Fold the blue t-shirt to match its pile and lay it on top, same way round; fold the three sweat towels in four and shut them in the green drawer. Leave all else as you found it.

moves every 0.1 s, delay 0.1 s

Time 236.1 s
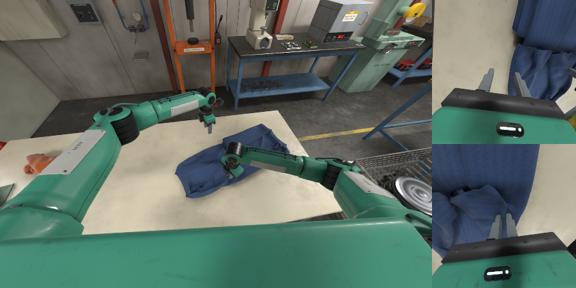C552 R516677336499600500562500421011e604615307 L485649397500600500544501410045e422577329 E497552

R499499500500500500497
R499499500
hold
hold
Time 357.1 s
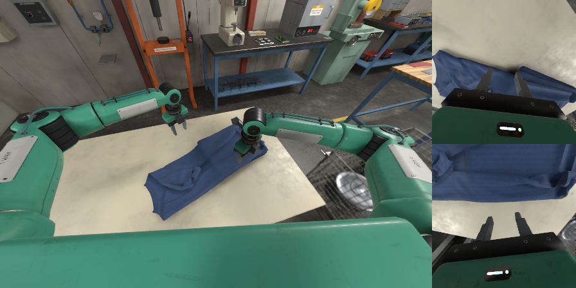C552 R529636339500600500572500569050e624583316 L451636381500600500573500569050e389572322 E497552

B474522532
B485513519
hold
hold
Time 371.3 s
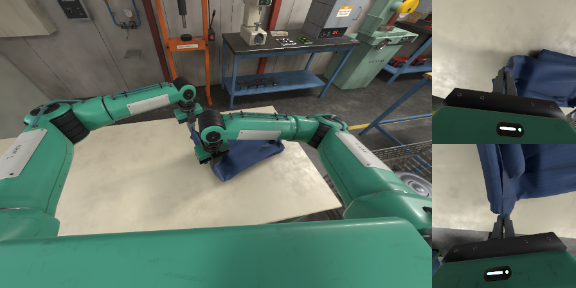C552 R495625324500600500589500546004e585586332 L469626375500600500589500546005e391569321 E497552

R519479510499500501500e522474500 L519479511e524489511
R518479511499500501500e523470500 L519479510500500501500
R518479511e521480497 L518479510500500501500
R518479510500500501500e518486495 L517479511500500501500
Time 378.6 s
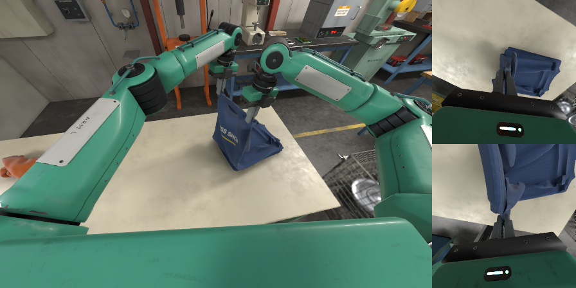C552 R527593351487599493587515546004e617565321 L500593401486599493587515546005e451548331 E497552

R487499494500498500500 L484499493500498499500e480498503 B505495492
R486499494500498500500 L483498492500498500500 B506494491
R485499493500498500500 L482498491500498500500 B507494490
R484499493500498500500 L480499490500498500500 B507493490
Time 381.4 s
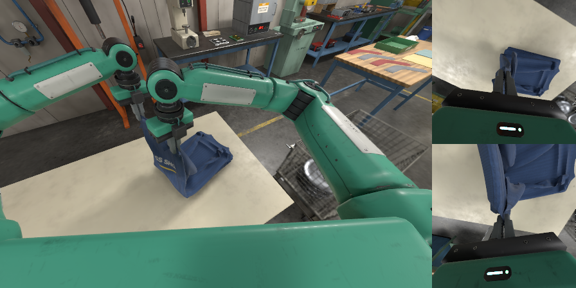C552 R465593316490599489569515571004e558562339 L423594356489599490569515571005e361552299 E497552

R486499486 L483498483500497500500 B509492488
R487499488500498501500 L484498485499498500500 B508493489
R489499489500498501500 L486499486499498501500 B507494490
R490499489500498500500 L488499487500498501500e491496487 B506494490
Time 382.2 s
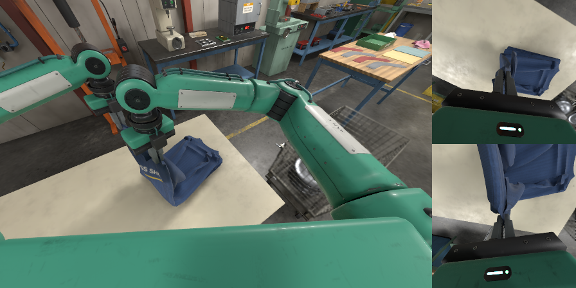C552 R454592308490599489565515575004e546561338 L411594345490599489565515575005e351552286 E497552

R497499495500499500500 L496498494500499500500e497500495 B502498496
R499499496 L498499496e498500497
R500499497 L500499497 B501500499
hold
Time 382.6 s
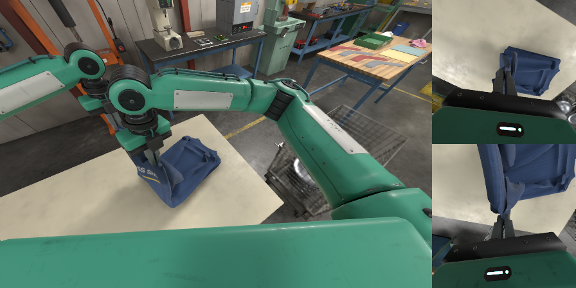C552 R453591306490599489564515576004e544560338 L409592343490599489564515576005e350551283 E497552

hold
hold
hold
hold
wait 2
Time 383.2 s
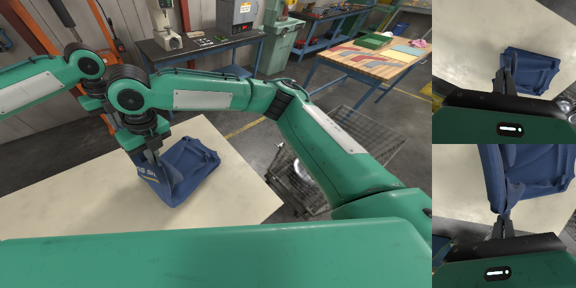C552 R453591306490599489564515576004e544560338 L409593343490599489564515576005e350551283 E497552

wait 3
R502500500 L502500500
R507506505499500501500 L506506504499500501500
R513513510 L511512509498500502500
R516517513498500502500 L514514512498500502500
R515517513498500502500 L514514512499500502500
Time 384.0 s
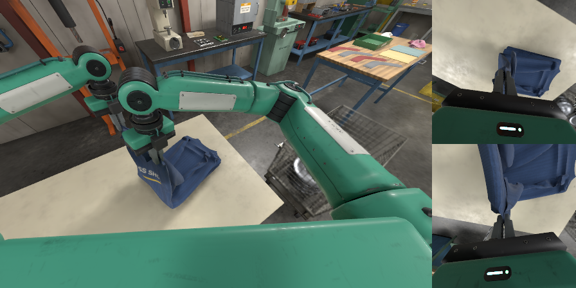C552 R455595309489599488564516575004e548563339 L411596346489599487564517575005e352552287 E497552

R514516513498500502500 L512515511499500502500
R514515512 L512514510498500501500
R515516512498500501500 L513514511498500501500
R515516512497500502500 L514515512498500502500
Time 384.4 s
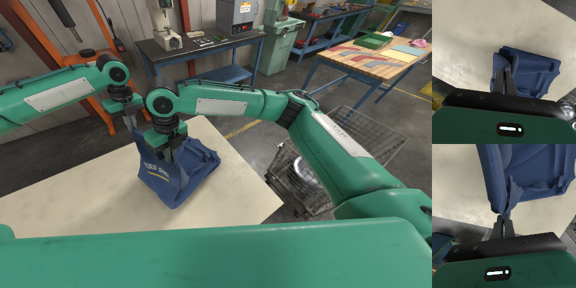C552 R461602315487598485563520575004e557570339 L416602351487598484563521575005e357555294 E497552

R516516513497500503500 L515515512498500503500
R516515513498500503500 L515515512498500503500
R515515513498500502500 L515515512498500502500
R514515512497500502500 L514515512497500502500
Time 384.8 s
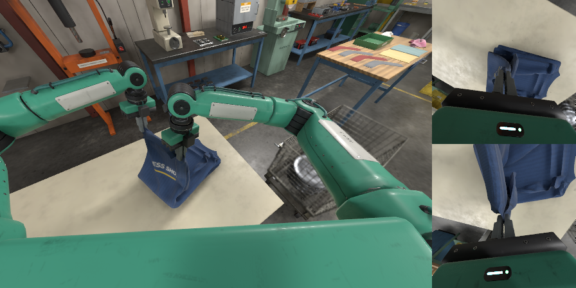C552 R467610321483597481562526574004e567576337 L422610357483597480562526574005e364558302 E497552

R515515512497500502500 L514515512497500503500
R515515512498500502500 L515515512498500503500e523505519
R515516512498500503500 L515516512498500502500e522505517
R514517512497500503500 L514517512498500502500e522507516
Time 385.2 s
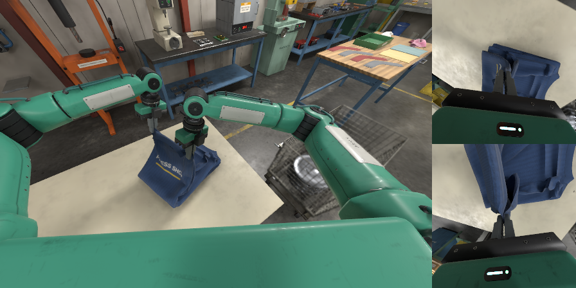C552 R474618328480595476561531573004e577583334 L429618363480595476561532573005e375562312 E497552

R513517512497500502500 L513517511498500502500
R513517512498500502500 L513517512498500502500
R513517511498500502500 L513517512498500502500
R513517511497500502500 L513517511498500503500
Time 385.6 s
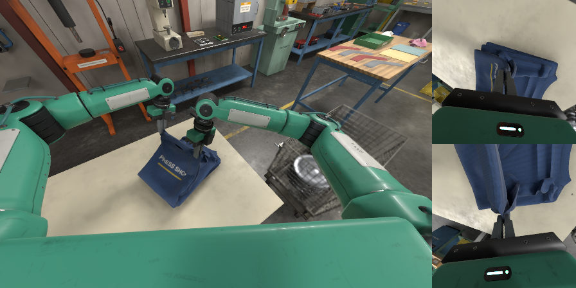C552 R479625333477593473560536572004e582587332 L434625369477593472560536572005e382564316 E497552

R513517512498500502500 L513517511498500503500
R513517512498500503500 L513518511497500502500
R513518511497500503500 L512518510497501502500
R512519511497500503500 L511518510498501503500
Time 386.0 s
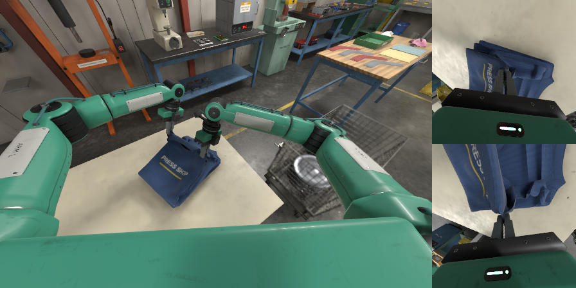C552 R484633338474591469558541570004e587591329 L439633374474591468558541570005e393568322 E497552

R511519510497500502500e506506495 L511518510498500503500
R511518510497500502500 L511519510497500503500
R512518510497500503500 L511519510497500503500
R511517510498500503500 L511517509498500502500
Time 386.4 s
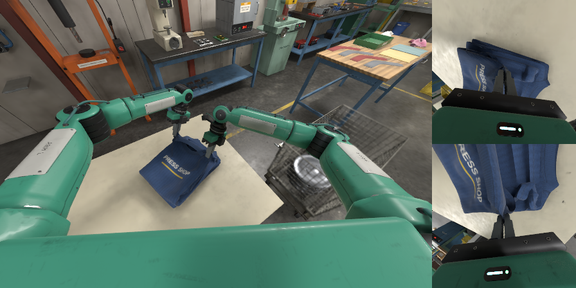C552 R489642344471589464557546568004e591595326 L444642379470588464557547568004e405573326 E497552

R507510506 L507509505499500501500
L501502501
hold
L499499498
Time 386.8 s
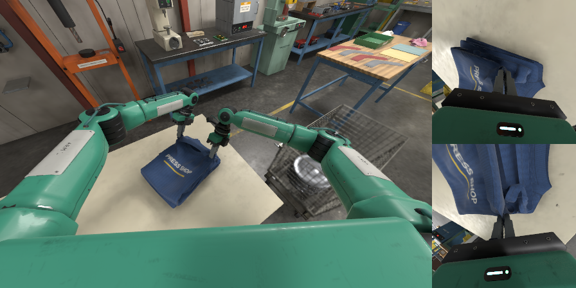C552 R492647346468587462555549567004e592597324 L447647382468587462556550567004e413576328 E497552

R500499499499500500500
hold
L501499500
L502499500
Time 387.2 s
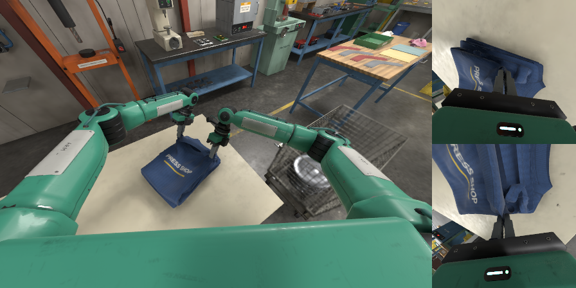C552 R492647347468587462555550567004e592597324 L447647382468587462556549567004e413577328 E497552

hold
hold
L500499499
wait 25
R502502501499500501500 L502501500500500501500
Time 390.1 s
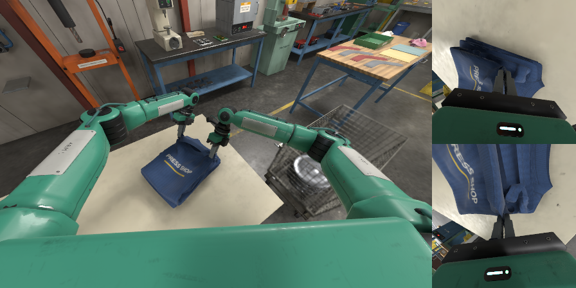C552 R492647347468587462555550567004e592597325 L447647383468587462556549567004e414577328 E497552

R505505503 L505504502
R506506503498501502500 L507505503499500501500
R506506503498500502500 L506505502
R506506503498500502500 L505505502
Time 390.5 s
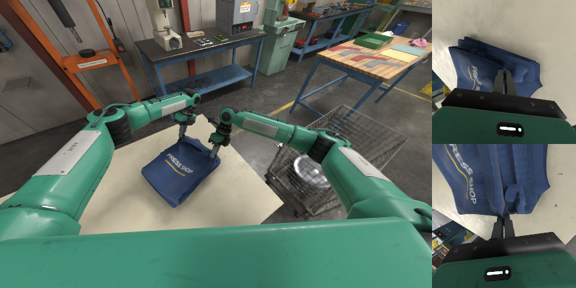C552 R493649348467585460555552565004e593599324 L449649384468586461555551566004e419578329 E497552

R506506503 L505505502500501501500
R506506502498500501500 L506505502499501501500
R505505502498500502500 L506505502
R504503502 L503503501
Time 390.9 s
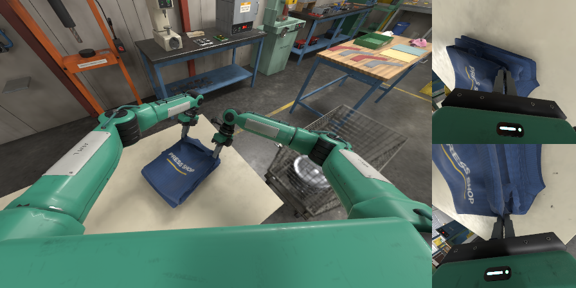C552 R496652349465583457553555564004e594600322 L452651386466585460555552565005e425580329 E497552

hold
hold
hold
hold
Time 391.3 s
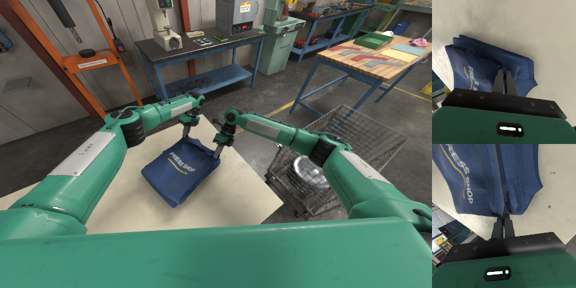C552 R497653350463582457553557563004e594601322 L453652386466585460555552565005e427580329 E497552

hold
L499499499
hold
R500499500
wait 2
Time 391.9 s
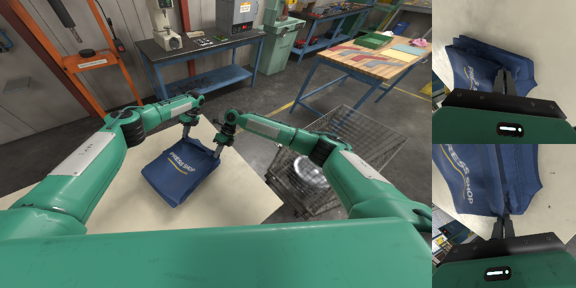C552 R497653350464583457553556563004e594601322 L453652386466585460555552565005e427580329 E497552

hold
R500500499500500500531 L499499498500500500530
L499499499
R501499499 L500498499
hold
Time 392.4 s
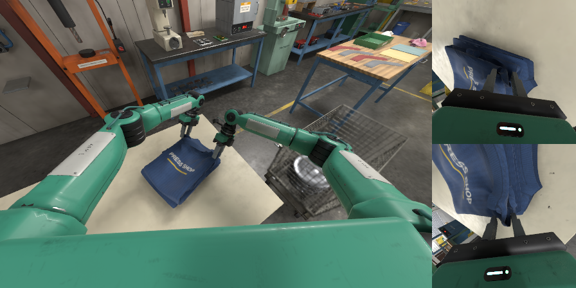C552 R497653350464582457553557563035e594601322 L452652386466585460555552565035e427580329 E497552

hold
hold
R500498500 L500499499
hold
R500498500 L501498499
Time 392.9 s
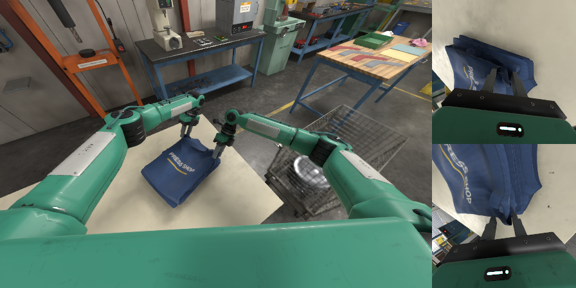C552 R497653351464582457553557563035e595601322 L453652387466585460555552565035e428580329 E497552

R501495501501500499500 L501495500502500499500
R503491502503500497500 L502491501504500497500
R504486503505500495500 L502486503506499494500e484488501
R505481505507500494500 L504481504508500493500
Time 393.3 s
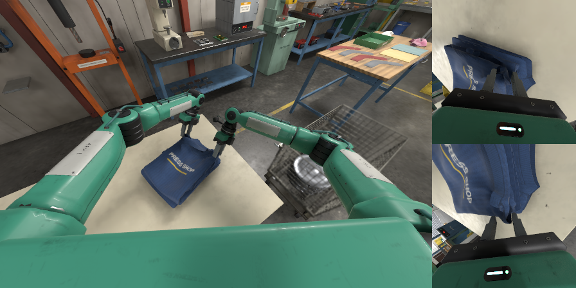C552 R498651351465584458554554564035e595599322 L453650387468587463556549567035e425579329 E497552

R506479506508500494500 L504479505509500492500
R506479504508500494500 L503479504509500492500
R509480495508500493500 L490480500509499492500
R512481485509500492500e512481502 L477480497509500492500
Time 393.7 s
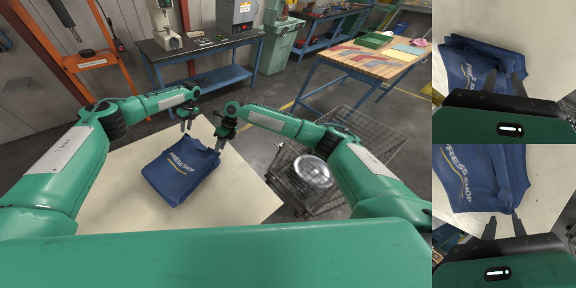C552 R501642354473591469558542570035e597592325 L455642390478594474561534572035e413573329 E497552

R514481478510500491500 L466480494509500493500
R514481474510500491500 L462481492508500493500
R516482474510500491500 L461482492507500493500
R516482474510500491500 L462481493507500493500e458493477
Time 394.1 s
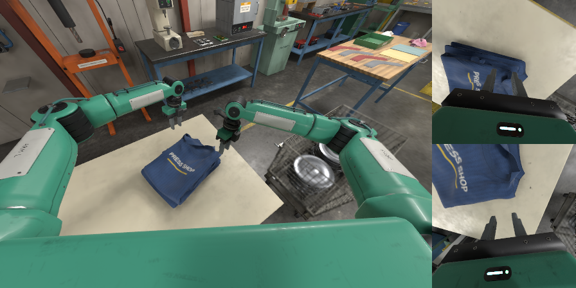C552 R507634346485597483563523575035e603585325 L442634388489599488564516575035e391569321 E497552

R516481474510500491500 L462481493507499494500e461491476
R515482476510499491500 L464482493507499494500e464494474
R510489485 L478488495505500496500e479496484
R503496494501500498500 L493496498e495498496
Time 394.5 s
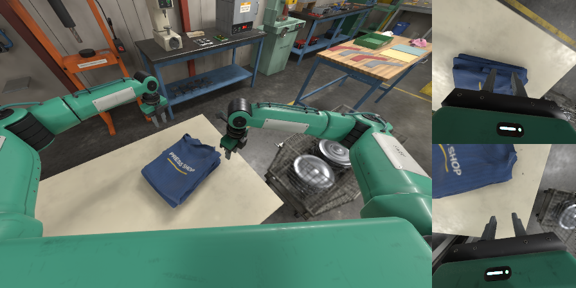C552 R514626335498600499564502577035e607578325 L425626385499600499564502577035e372565309 E497552

Le503503502
hold
hold
R500499498
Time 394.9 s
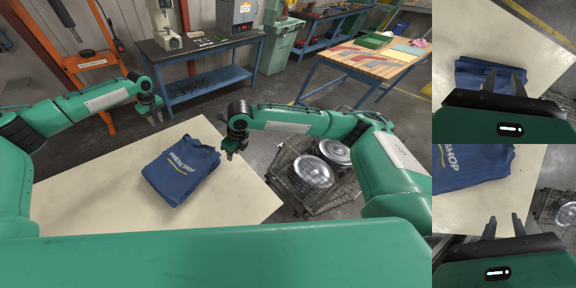C552 R515626334500600500564500577035e607578325 L424626385500600500564500577035e370566307 E497552

hold
R501499499 L501498499
R501499499 L501498499
hold
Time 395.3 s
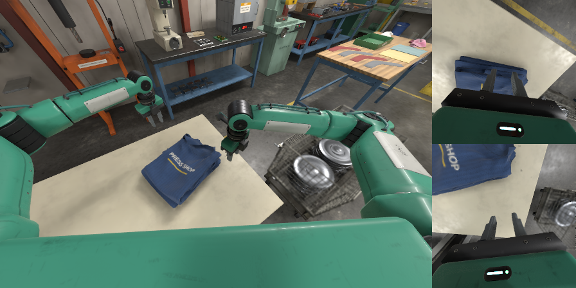C552 R515626334500600500564500577035e607578325 L424626385500600500564500577035e370565308 E497552

hold
L515504494500500500506
L530509490
L537512489
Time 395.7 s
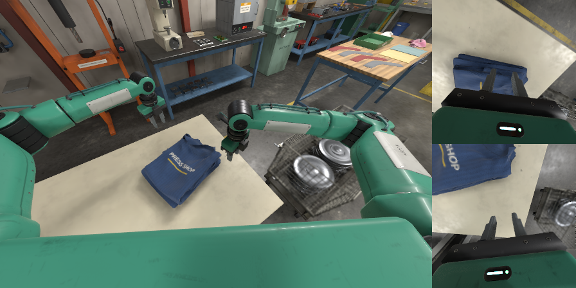C552 R515626334500600500564500577035e607578325 L428627383500600500564500577041e371566308 E497552

L537512489e516505512
L535511488
L534510488
L535511488
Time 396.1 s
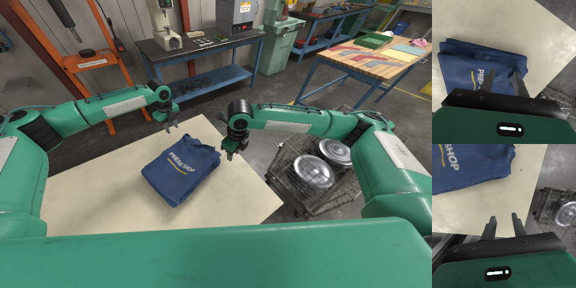C552 R515625334500600500564500577035e607577325 L444632379500600500564500577041e377568313 E497552

L535512488
L535512489
L533511489
L520505493e512503506
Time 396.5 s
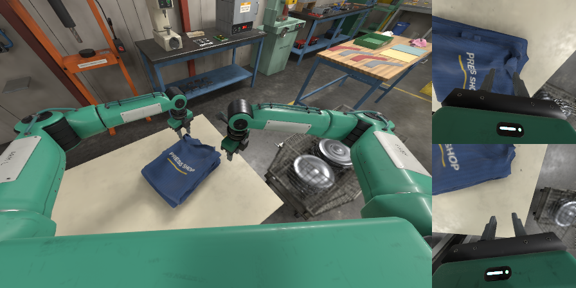C552 R515625334500600500564500577035e607577325 L459638374500600500564500577041e384573317 E497552

Le505499503
hold
L499499499
hold
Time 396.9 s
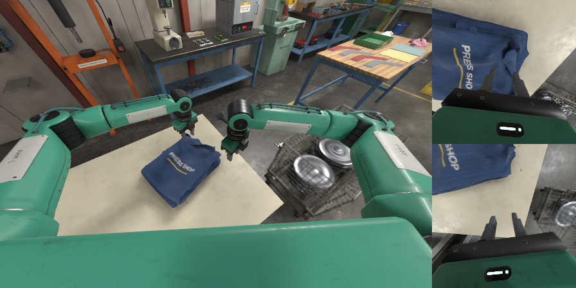C552 R515625334500600500564500577035e607577325 L462639373500600500564500577041e387573319 E497552

hold
hold
L500500500
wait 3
L495503497500500500460
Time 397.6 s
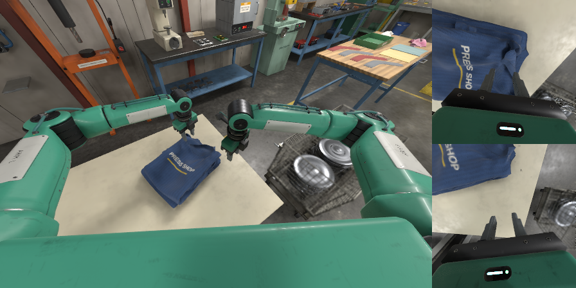C552 R515625334500600500564500577035e607577325 L462639374500600500564500577041e387573319 E497552

L490507496
L489509495
L489509495
L489509495
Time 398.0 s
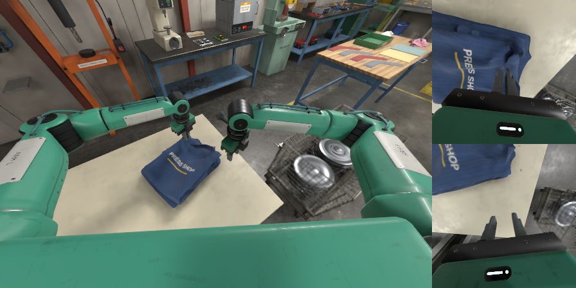C552 R515625334500600500564500577035e607577325 L459642373500600500564500577000e385575317 E497552

L489508496
L489508496
L489508496
L493509496
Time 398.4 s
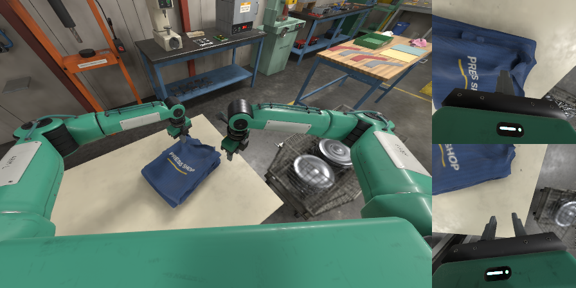C552 R515625334500600500564500577035e607577325 L453647371500600500564500577000e381577314 E497552

L497509497
L499509498
L499509499
L500509499e503502501
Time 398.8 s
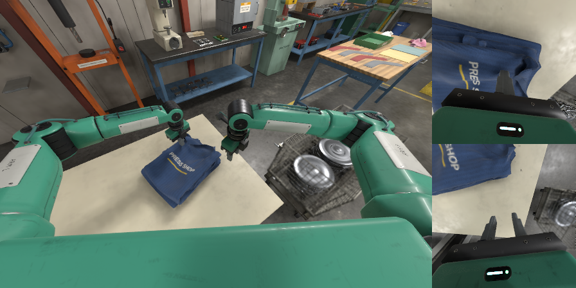C552 R515625334500600500564500577035e607577325 L452650370500600500564500577000e380578313 E497552

L500508499
L500504499
hold
hold
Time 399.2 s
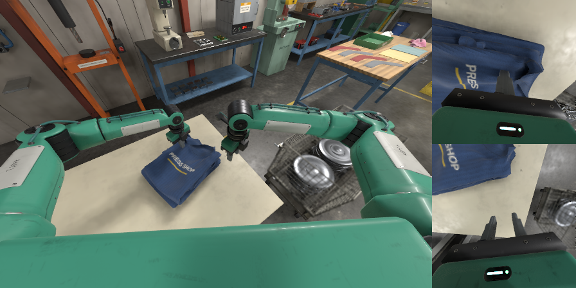C552 R515626334500600500564500577035e607578325 L452654370500600500564500577000e381580313 E497552

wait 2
L501497502
L502494505
L504495506
L506498507
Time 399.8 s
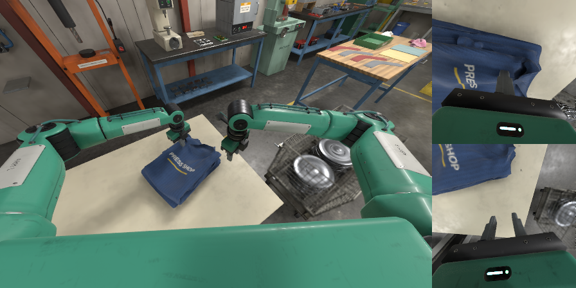C552 R515626334500600500564500577035e607578325 L452653372500600500564500577000e382579314 E497552

L507499508
L507498508
L507498508
L506498507
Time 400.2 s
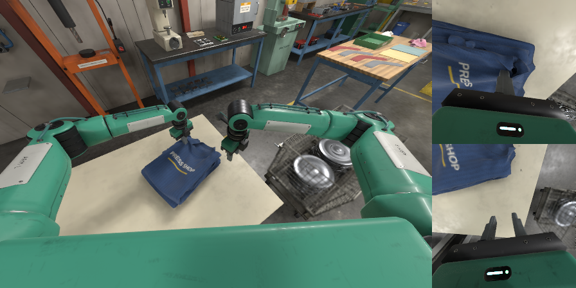C552 R515626334500600500564500577035e607578325 L455653376500600500564500577000e385580316 E497552

L506497506
L507495506500500499500
L507494506
L507494506
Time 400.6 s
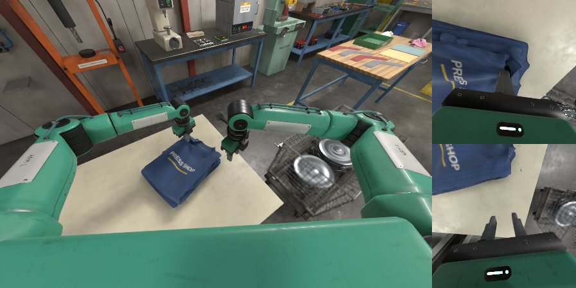C552 R515626334500600500564500577035e607578325 L458651379500600500564500577000e389580318 E497552

L507494507
L507495507
L508497507
L509499508
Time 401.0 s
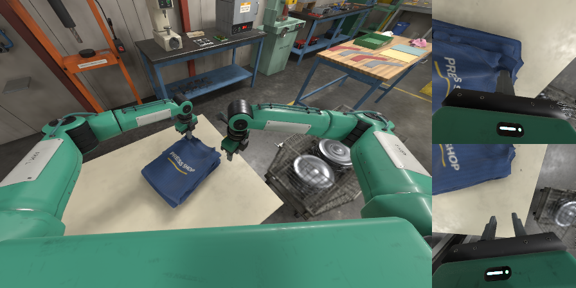C552 R515626334500600500564500577035e607578325 L461650382501600500564500577000e392579320 E497552

L509499508
L509499508
L509500508
L509501508
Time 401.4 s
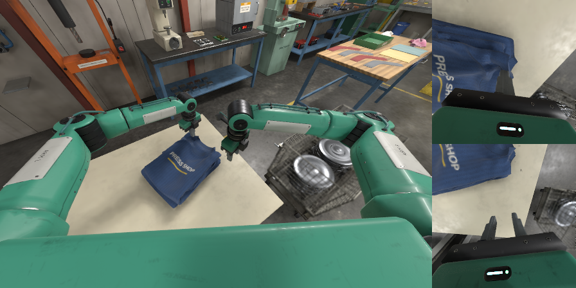C552 R515626334500600500564500577035e607578325 L465650387501600500564500577000e398579322 E497552

L507502507
L505501505e511497505
L502493503e506494504
L500482502
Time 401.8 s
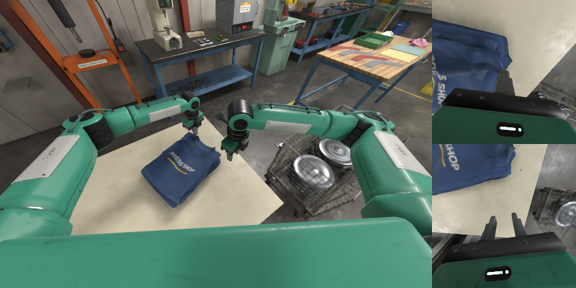C552 R515625334500600500564500577035e607577325 L468650390500600500564500577000e403579324 E497552

L499477500
L496477499
L484480497
L470483495
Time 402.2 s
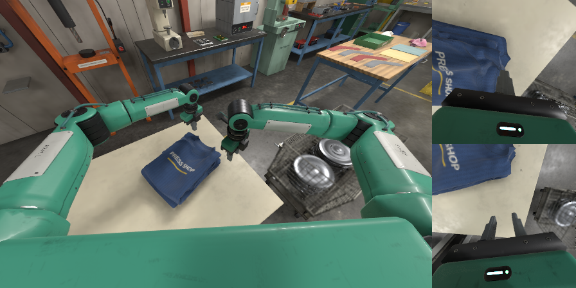C552 R515625334500600500564500577035e607577325 L467641390501600500564500577000e401575325 E497552

L461484494
L458485493e471491488
L458486493e472490487
L459486493e473491486
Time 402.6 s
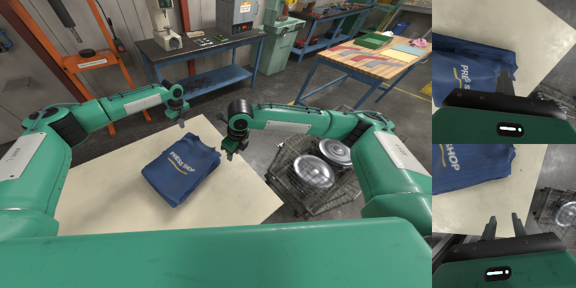C552 R515625334500600500564500577035e607578325 L450635388501600500564499577000e389571320 E497552

L460485493
L459485493
L458486493500500501500
L462487494
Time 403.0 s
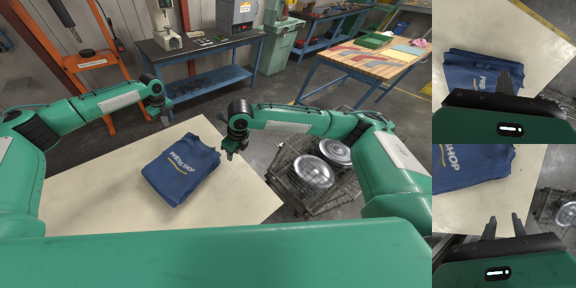C552 R515625334500600500564500577035e607577325 L432628385501600500564499577000e376567312 E497552

L478491496
L493496498
hold
hold
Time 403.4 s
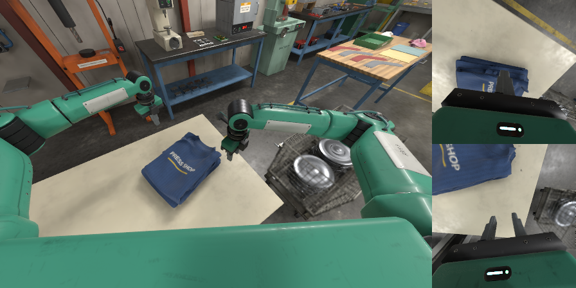C552 R515625334500600500564500577035e607577325 L423626384500600500564500577000e370566307 E497552

hold
hold
R485506493500500500540 L502505488500500500540
R469513488500500500540 L504512477500500500540e490503490
